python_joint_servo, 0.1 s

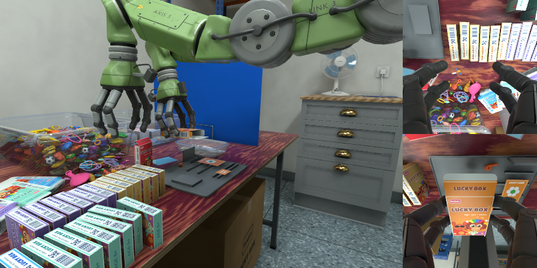R joints -25 34 42 16 140 134 -115, 528 55 132, -29 4 -96, 2 -100 -5, 59, tips 18 -37 147, 18 38 146, -18 37 147, -18 -38 147. L joints 6 -6 72 44 52 -137 -44, 544 244 167, 5 0 -100, -1 100 0, 67, tips 19 42 147, 18 -42 147, -18 -41 147, -18 41 146. Torso joints 661. Base. Camera 98 622 269, 52 -83 -20, -85 -53 1
right.servo_j([-0.434, 0.593, 0.728, 0.279, 2.444, 2.341, -2.007])
right.gripper.move(0.059)
right.move_thumb(0.018, -0.037, 0.147)
right.move_index(0.018, 0.038, 0.146)
right.move_middle(-0.018, 0.037, 0.147)
right.move_ring(-0.018, -0.038, 0.147)
left.servo_j([0.100, -0.101, 1.262, 0.769, 0.904, -2.390, -0.760])
left.gripper.move(0.067)
left.move_thumb(0.019, 0.042, 0.147)
left.move_index(0.018, -0.042, 0.147)
left.move_middle(-0.018, -0.041, 0.147)
left.move_ring(-0.018, 0.041, 0.146)
torso.move(0.661)
base.move(0.000, 0.000, 0.000)

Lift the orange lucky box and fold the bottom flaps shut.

right.servo_j([-0.341, 0.754, 0.612, 0.217, 2.459, 2.404, -2.170])
right.gripper.move(0.044)
right.move_thumb(0.018, -0.035, 0.146)
right.move_index(0.018, 0.032, 0.146)
right.move_middle(-0.018, 0.034, 0.146)
right.move_ring(-0.018, -0.033, 0.147)
left.servo_j([-0.003, -0.247, 1.312, 0.855, 0.825, -2.274, -0.736])
left.gripper.move(0.068)
left.move_middle(-0.018, -0.042, 0.147)
left.move_ring(-0.018, 0.042, 0.146)
torso.move(0.660)
